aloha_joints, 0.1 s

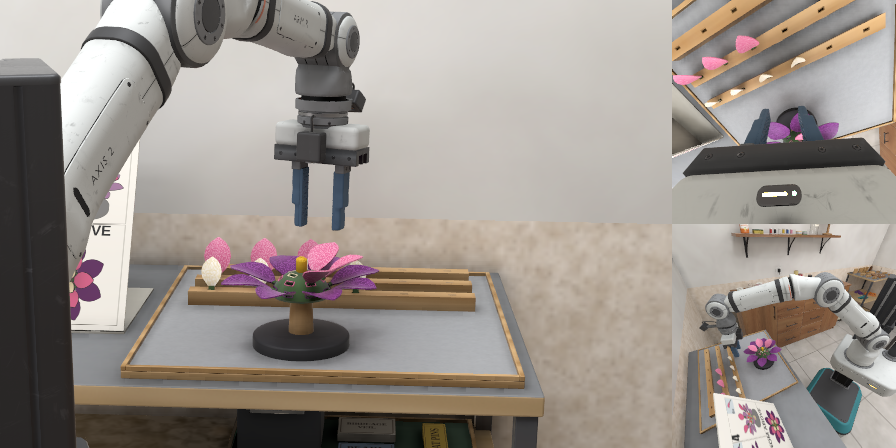R joints 44 46 57 0 79 -2, 549 -463 139, -3 3 -100, -67 -74 -1, 40. Torso joints 411. Camera -757 -1 464, 91 -34 -23, -34 -94 1
[0.759, 0.806, 0.998, 0.004, 1.384, -0.028, 0.36, 0.411]

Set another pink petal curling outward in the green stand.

[0.732, 0.781, 1.103, 0.049, 1.056, -0.212, 0.36, 0.411]
